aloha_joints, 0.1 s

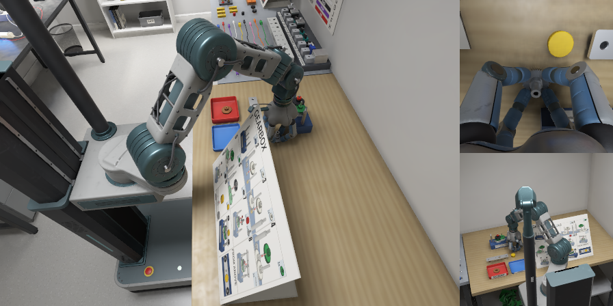R joints 33 -62 33 97 0 50 -16, 562 113 871, 0 0 -100, 70 71 0, 31, tips 0 -25 157, 25 0 158, 0 25 158, -25 0 158. Torso joints 580. Base. Camera 372 -467 1553, 1 61 -80, 99 -9 -5
[0.568, -1.078, 0.580, 1.697, 0.001, 0.866, -0.280, 0.19, 0.000, -0.025, 0.157, 0.025, 0.000, 0.158, 0.000, 0.025, 0.158, -0.025, 0.000, 0.158, 0.580, 0.000, 0.000, 0.000]

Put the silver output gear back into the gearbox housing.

[0.569, -1.079, 0.581, 1.697, 0.001, 0.865, -0.281, 0.13, 0.000, -0.020, 0.157, 0.019, 0.000, 0.158, 0.000, 0.020, 0.158, -0.020, 0.000, 0.158, 0.580, 0.000, 0.000, 0.000]
